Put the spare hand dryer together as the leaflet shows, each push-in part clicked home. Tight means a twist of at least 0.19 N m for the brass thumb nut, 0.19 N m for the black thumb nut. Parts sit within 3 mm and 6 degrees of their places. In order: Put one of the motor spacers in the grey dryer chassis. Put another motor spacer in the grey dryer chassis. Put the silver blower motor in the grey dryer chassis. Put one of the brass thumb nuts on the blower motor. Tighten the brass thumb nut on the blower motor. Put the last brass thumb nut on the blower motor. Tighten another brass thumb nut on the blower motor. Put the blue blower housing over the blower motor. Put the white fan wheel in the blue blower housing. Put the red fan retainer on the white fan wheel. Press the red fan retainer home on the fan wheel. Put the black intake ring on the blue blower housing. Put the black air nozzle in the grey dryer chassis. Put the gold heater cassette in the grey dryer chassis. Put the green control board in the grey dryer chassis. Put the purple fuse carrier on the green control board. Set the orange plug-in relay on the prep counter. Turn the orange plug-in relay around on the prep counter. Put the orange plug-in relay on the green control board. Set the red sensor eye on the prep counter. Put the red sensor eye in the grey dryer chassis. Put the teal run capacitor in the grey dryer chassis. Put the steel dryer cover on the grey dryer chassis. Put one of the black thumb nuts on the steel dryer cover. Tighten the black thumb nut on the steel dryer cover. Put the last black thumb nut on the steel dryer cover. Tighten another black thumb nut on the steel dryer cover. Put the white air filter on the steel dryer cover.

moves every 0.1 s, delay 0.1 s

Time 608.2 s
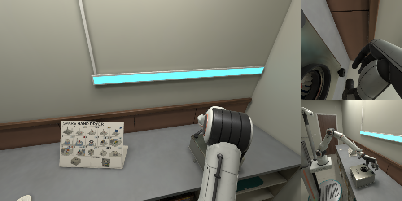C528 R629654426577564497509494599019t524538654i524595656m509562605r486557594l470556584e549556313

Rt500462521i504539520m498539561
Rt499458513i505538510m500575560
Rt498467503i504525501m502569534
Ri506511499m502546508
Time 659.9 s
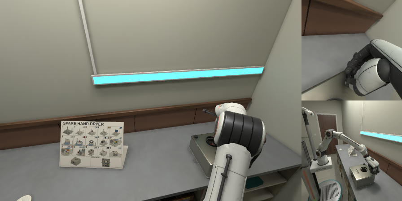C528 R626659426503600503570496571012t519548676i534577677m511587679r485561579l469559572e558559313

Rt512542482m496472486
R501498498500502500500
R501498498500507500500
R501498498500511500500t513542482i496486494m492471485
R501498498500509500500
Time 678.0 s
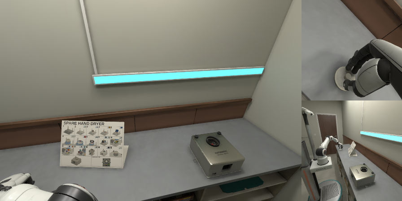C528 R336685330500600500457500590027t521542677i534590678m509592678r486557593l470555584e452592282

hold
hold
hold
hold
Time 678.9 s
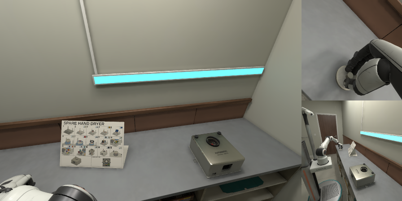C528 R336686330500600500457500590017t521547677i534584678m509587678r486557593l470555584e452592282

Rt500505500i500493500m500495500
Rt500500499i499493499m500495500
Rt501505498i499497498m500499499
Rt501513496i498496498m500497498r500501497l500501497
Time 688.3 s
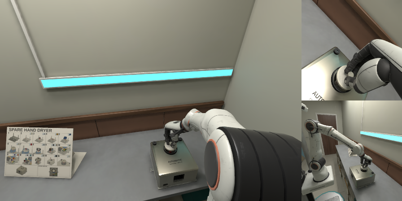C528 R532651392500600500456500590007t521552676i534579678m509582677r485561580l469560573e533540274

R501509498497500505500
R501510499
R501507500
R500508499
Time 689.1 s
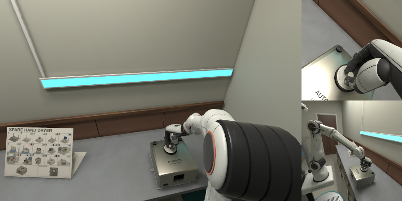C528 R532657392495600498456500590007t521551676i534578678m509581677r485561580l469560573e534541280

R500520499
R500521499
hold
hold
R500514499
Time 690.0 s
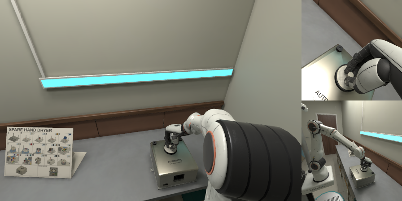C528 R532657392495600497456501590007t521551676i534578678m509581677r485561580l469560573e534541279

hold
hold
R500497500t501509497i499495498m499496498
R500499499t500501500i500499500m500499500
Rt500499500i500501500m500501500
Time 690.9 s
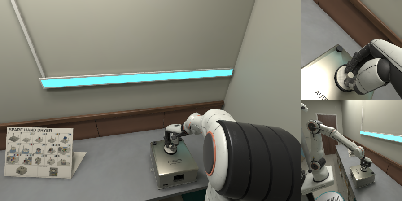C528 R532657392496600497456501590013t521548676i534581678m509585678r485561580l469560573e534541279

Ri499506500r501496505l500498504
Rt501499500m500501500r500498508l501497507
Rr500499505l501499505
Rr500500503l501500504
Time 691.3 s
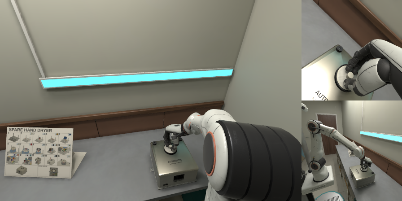C528 R532656392496600497456501590021t521545677i533587678m509588678r486557587l469556579e534541279

Rr500500503l500500502
Rr500500503l500500502
Rr500500503l500500502
Rr500500503l501500502
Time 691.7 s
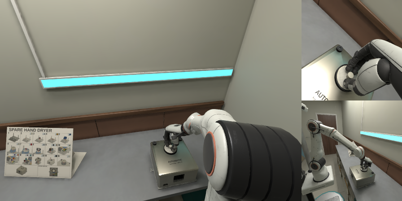C528 R532657392496600497456501590020t522546677i533587678m509588678r486557591l469556582e534541279

hold
R500496500t500494500i500505500m500505500l501499501
R500491500t500488500i500511500m500511500r500500501
R501484497t500484500i500515500m500515500l500499501
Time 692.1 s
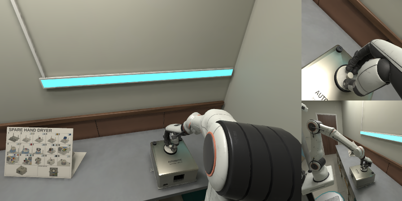C528 R532655392496600497456501590032t521540677i533593678m509593678r486557593l470556584e534540278

R501477494t500486500i500514500m500514500
R503472485
R505470474
R507470466
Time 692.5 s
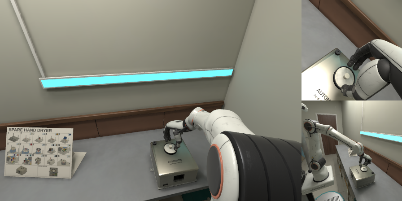C528 R533644385496600498456500590059t521527677i533607678m509607678r486557594l470555585e531539267

R507470463
R507471464
R506474468498500500500
R505479474
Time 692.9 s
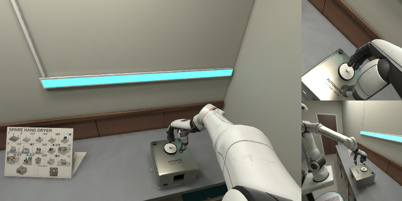C528 R536632372496600499456499590059t521526677i533607678m509607678r486557594l470555585e527540253

R504485481
R503491489
R501496495
hold
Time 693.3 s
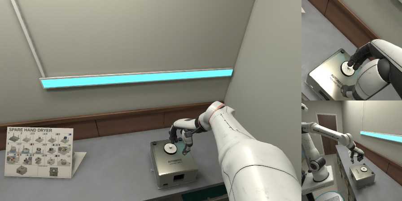C528 R537626365496600498456500590059t521526677i533607678m509607678r486557594l470555585e523542244

hold
hold
hold
hold
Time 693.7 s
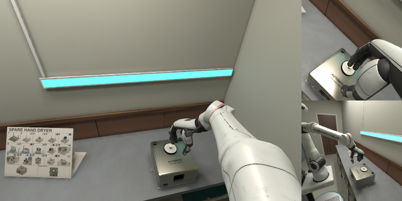C528 R537626365496600497456501590059t521526677i533607678m509607678r486557594l470555585e523542245

hold
hold
hold
hold
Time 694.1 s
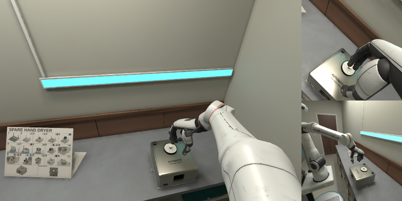C528 R537626365496600497456501590059t521526677i533607678m509607678r486557594l470555585e523542245

hold
hold
hold
hold
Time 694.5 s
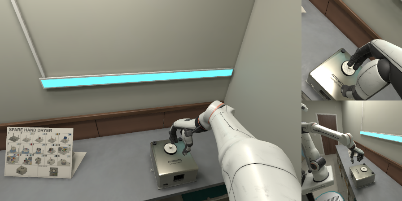C528 R537626365496600497456501590059t521526677i533607678m509607678r486557594l470555585e523542245

done
